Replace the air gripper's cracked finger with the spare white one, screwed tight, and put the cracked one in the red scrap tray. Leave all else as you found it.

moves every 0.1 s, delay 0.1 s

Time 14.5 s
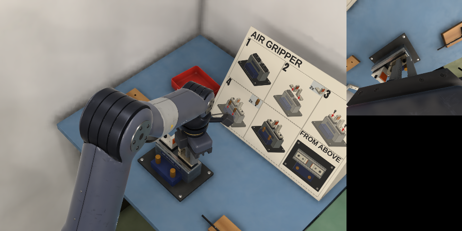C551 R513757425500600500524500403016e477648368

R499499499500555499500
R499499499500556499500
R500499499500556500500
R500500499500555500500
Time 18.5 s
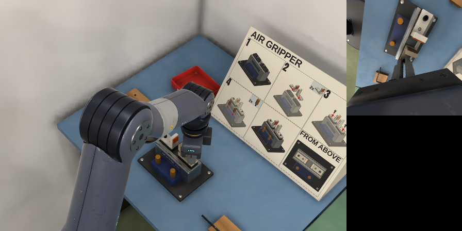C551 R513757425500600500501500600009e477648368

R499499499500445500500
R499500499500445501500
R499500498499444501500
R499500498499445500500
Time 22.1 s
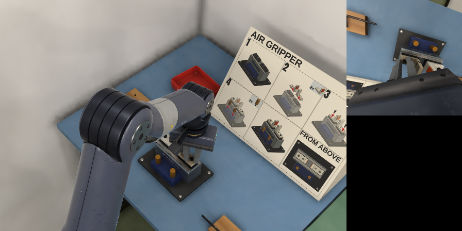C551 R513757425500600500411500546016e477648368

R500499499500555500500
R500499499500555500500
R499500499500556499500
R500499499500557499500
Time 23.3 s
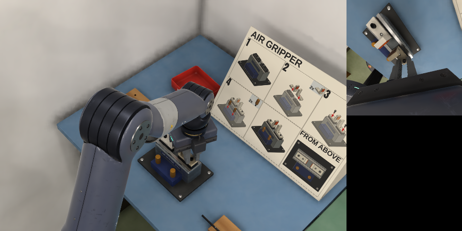C551 R513757425500600500598500518016e477648368

R500500500500512499500
hold
hold
R500499499500499500484
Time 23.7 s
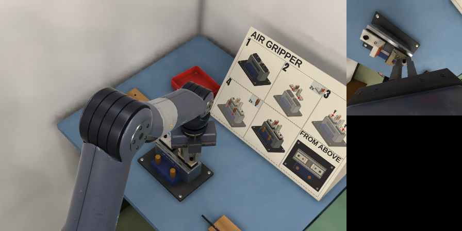C551 R513757425500600500600500507016e477648368

hold
hold
hold
R500499499501497500500
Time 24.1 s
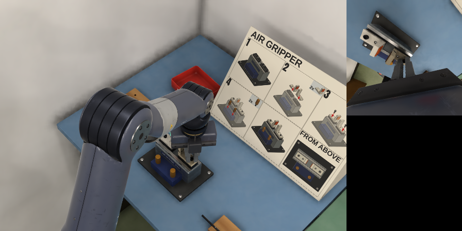C551 R513757425500600500600500508009e477648368

R500499499501477501500
R500499499500456501500
R500499499500447500500
R500499499500444500500
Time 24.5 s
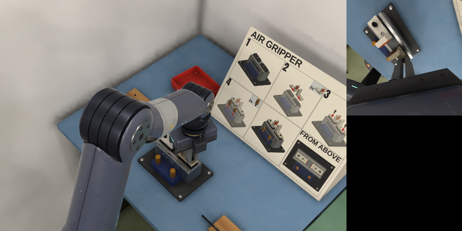C551 R513757425500600500582500558009e477648368

R500499499500444501500
R500499499500444501500
R500499499500444500500
R500499499500445500500
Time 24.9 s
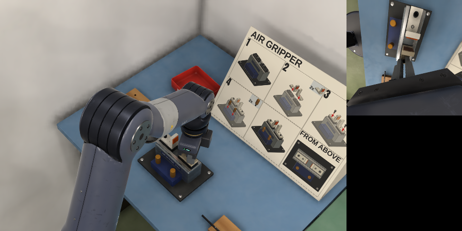C551 R513757425500600500522500598009e477648368

R500499499500444500500
R500499499500444501500
R500499499500444501500
R500499499500444500500
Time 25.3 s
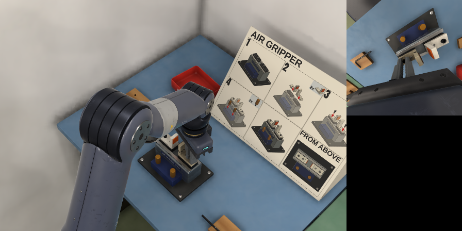C551 R513757425500600500442500582009e477648368

R500499499500445500500
R500499499500444500500
R500499499500445500500
R500499499500445501500
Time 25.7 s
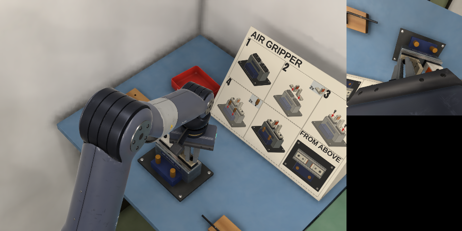C551 R513757425500600500401500512009e477648368

R500499499500444501500
R500499499500444500500
R500499499500444500500
R500499499500444500500
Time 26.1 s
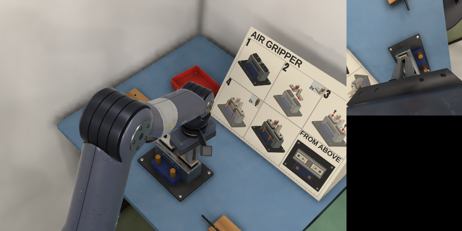C551 R513757425500600500432500427009e477648368

R500499499500445500500
R500499499500445501500
R500499499500445501500
R500499499500445500500
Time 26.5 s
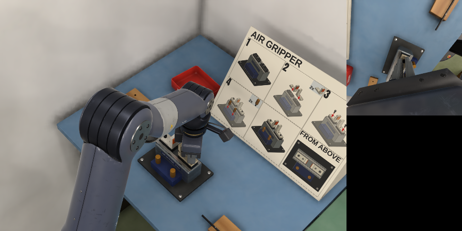C551 R513757425500600500508500400009e477648368

R500499499500444500500
R500499499500448501500
R500499499500468500500
R500499499501489500500
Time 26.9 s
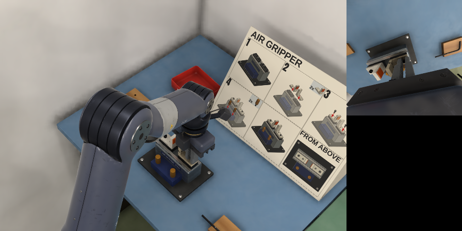C551 R513757425500600500568500427009e477648368

hold
R500499499500500500500
R500499499500504500510
R500499499500523500507
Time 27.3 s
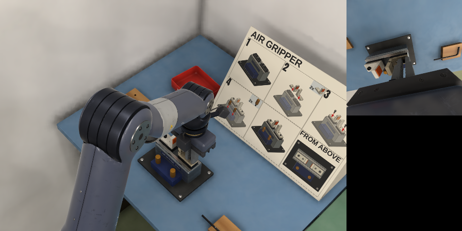C551 R513757425500600500570500429009e477648368

R500500499500544500500
R500500499500553500500
R500500499500555500500
R500499499500556499500
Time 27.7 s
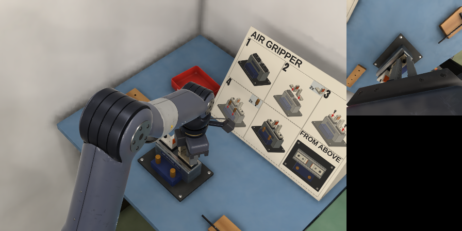C551 R513757425500600500504500400016e477648368

R500499499500556499500
R499499499500556500500
R500500499500555500500
R500500499500556500500
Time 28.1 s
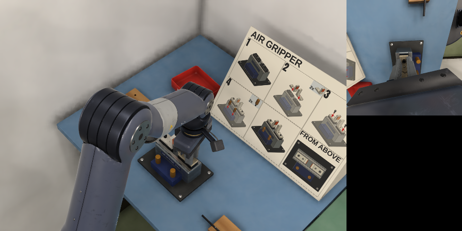C551 R513757425500600500429500430016e477648368

R500499499500556500500
R500499499500556500500
R500499499500555499500
R500500499500555499500
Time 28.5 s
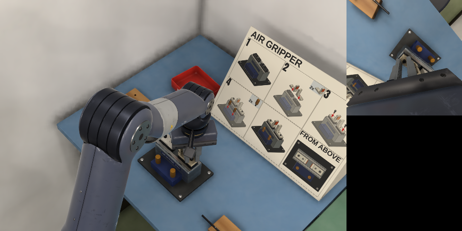C551 R513757425500600500400500506016e477648368

R500500500500556500500
R500499500500555500500
R500499499500555500500
R499499499500556500500
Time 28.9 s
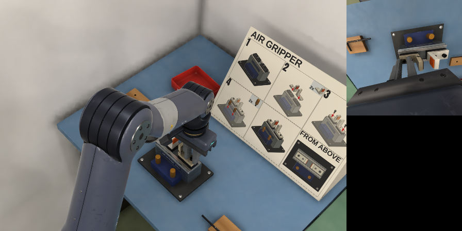C551 R513757425500600500437500578016e477648368

R500500499500556500500
R500500499500555499500
R500499499500555499500
R500499499500555500500
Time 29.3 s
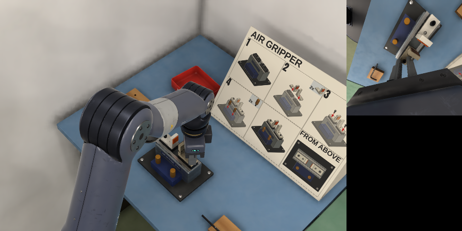C551 R513757425500600500516500599016e477648368

R500500499500556500500
R500500499500556499500
R500500499500556499500
R500499499501555499500
